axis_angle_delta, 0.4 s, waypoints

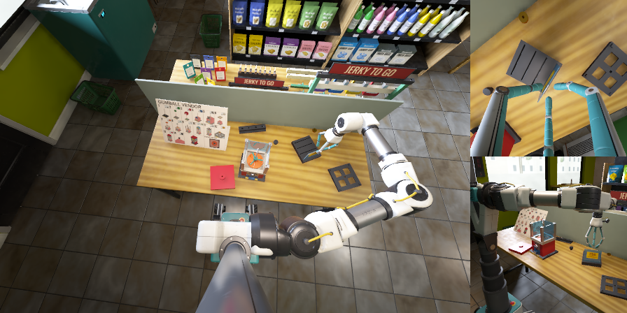R 501 -497 156, 0 0 -100, -92 -38 0, 27, tips 0 -21 200, 17 10 199, -17 10 200. Base. Camera 58 -10 1125, 36 2 -93, 3 -100 -1

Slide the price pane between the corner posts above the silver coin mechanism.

position: -0.1 0.1 -5.0; gripper: 2.8; thumb: 0.0 0.0 0.0; index: 0.1 0.0 0.0; middle: 0.0 0.1 0.0
base: 0.0 0.0 0.0
